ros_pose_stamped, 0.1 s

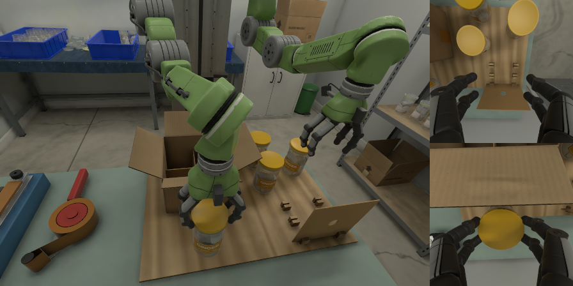R 649 -66 967, 0 0 -100, 2 100 0, 69, tips 19 -43 146, 18 42 147, -18 42 147, -18 -43 147. L 537 262 1037, 0 -1 -100, 0 100 -1, 85, tips 18 51 146, 18 -51 147, -18 -51 147, -18 51 147. Base. Camera 896 -130 1365, -76 19 -62, 18 98 7
right_pose: {position: {x: 0.6494, y: -0.0658, z: 0.9673}, orientation: {x: -0.009, y: -1.000, z: -0.002, w: 0.000}}
right_gripper: {position: 0.0686}
right_thumb: {thumb_x: 0.0187, thumb_y: -0.0426, thumb_z: 0.1463}
right_index: {index_x: 0.0184, index_y: 0.0420, index_z: 0.1467}
right_middle: {middle_x: -0.0184, middle_y: 0.0419, middle_z: 0.1467}
right_ring: {ring_x: -0.0184, ring_y: -0.0430, ring_z: 0.1468}
left_pose: {position: {x: 0.5372, y: 0.2622, z: 1.0372}, orientation: {x: 0.000, y: 1.000, z: -0.003, w: 0.001}}
left_gripper: {position: 0.0854}
left_thumb: {thumb_x: 0.0184, thumb_y: 0.0509, thumb_z: 0.1464}
left_index: {index_x: 0.0184, index_y: -0.0506, index_z: 0.1469}
left_middle: {middle_x: -0.0184, middle_y: -0.0505, middle_z: 0.1468}
left_ring: {ring_x: -0.0184, ring_y: 0.0506, ring_z: 0.1467}
base: {forward: 0.0000, left: 0.0000, turn_left: 0.000}

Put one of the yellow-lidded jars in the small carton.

right_pose: {position: {x: 0.6508, y: -0.0660, z: 1.0142}, orientation: {x: -0.009, y: -1.000, z: -0.002, w: 0.001}}
right_gripper: {position: 0.0536}
right_thumb: {thumb_x: 0.0184, thumb_y: -0.0236, thumb_z: 0.1434}
right_index: {index_x: 0.0184, index_y: 0.0133, index_z: 0.1408}
right_middle: {middle_x: -0.0184, middle_y: 0.0133, middle_z: 0.1408}
right_ring: {ring_x: -0.0184, ring_y: -0.0130, ring_z: 0.1409}
left_pose: {position: {x: 0.5371, y: 0.2623, z: 1.0372}, orientation: {x: 0.000, y: 1.000, z: -0.003, w: 0.001}}
left_gripper: {position: 0.0858}
left_thumb: {thumb_x: 0.0184, thumb_y: 0.0514, thumb_z: 0.1463}
left_index: {index_x: 0.0184, index_y: -0.0509, index_z: 0.1469}
left_middle: {middle_x: -0.0184, middle_y: -0.0509, middle_z: 0.1468}
left_ring: {ring_x: -0.0184, ring_y: 0.0509, ring_z: 0.1467}
base: {forward: -0.0002, left: 0.0002, turn_left: 0.000}
